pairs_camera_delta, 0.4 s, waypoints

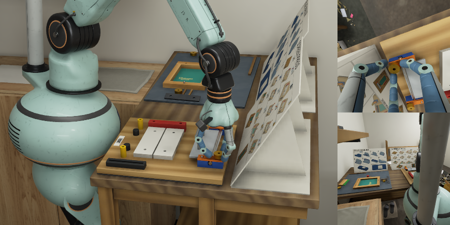R 128 101 1431, 3 90 43, -46 -36 81, 32, tips 0 -24 147, 21 12 147, -21 12 147. Base. Camera 766, -3 -91 -42

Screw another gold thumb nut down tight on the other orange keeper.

position x=+0 y=+0 z=+0 rotation rx=+0.0 ry=-0.9 rz=-0.4 grip=-10 thumb thumb_x=+0 thumb_y=+6 thumb_z=+0 index index_x=-4 index_y=-3 index_z=+0 middle middle_x=+5 middle_y=-3 middle_z=+0 | base forward=+0 left=+0 turn_left=+0.0
